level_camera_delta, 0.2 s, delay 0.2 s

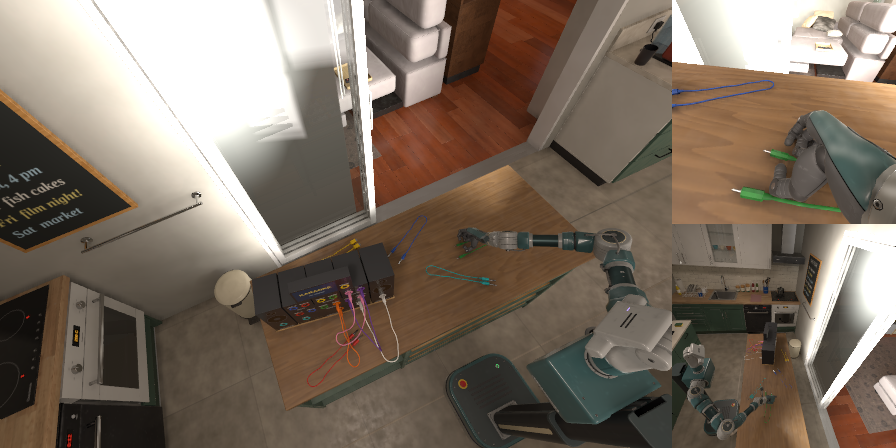R 401 1353 680, -54 83 -13, -25 -1 97, 17, tips 17 23 106, 17 67 108, 7 43 74, -10 40 66, -21 39 59. Base. Camera 2213, -12 84 53, 99 14 0

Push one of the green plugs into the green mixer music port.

R500505500500500500491t500506499i501496498m500500499r500500500l500500500 B500500500
